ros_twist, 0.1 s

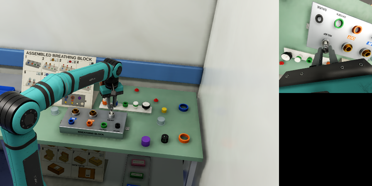R 489 -354 921, 0 0 -100, -26 97 0, 20. Base. Camera -713 -251 1845, 80 -17 -57, -16 -98 5

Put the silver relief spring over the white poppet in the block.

twist: {linear: {x: 0.004, y: 0.001, z: -0.045}, angular: {x: 0.00, y: 0.00, z: 0.00}}
gripper: {position: 0.016}
cmd_vel: {linear: {x: 0.000, y: 0.000}, angular: {z: 0.00}}
